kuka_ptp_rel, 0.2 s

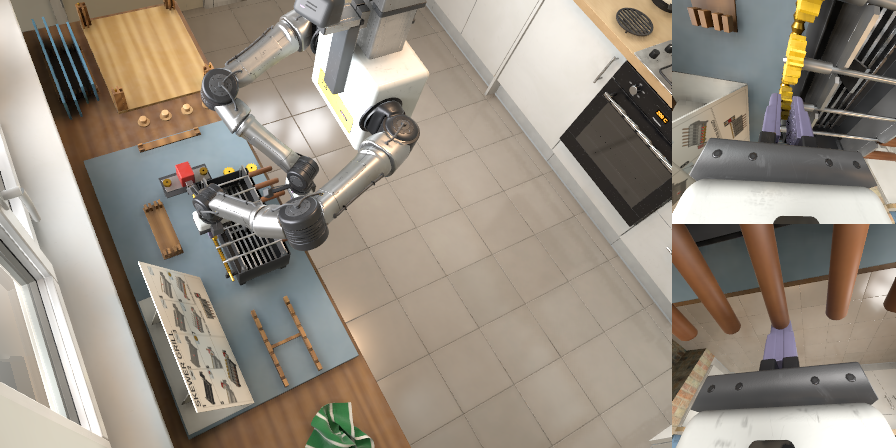R joints 81 -12 -115 107 -106 71 -57, 253 142 970, 0 0 -100, 1 -100 0, 0. L joints 95 26 -125 94 93 -57 -25, 532 141 989, 0 0 -100, -100 0 0, 11. Torso joints 466. Base. Camera 757 857 2454, -34 -35 -87, -87 46 16

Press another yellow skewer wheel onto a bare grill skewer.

R: PTP_REL {A1 0.26, A2 -0.03, A3 -0.13, A4 -0.16, A5 -0.57, A6 0.10, A7 0.23}
R: GRIP(0.5)
L: PTP_REL {A1 -0.02, A2 0.03, A3 -0.16, A4 0.31, A5 0.77, A6 -0.31, A7 -0.56}
L: GRIP(0.4)
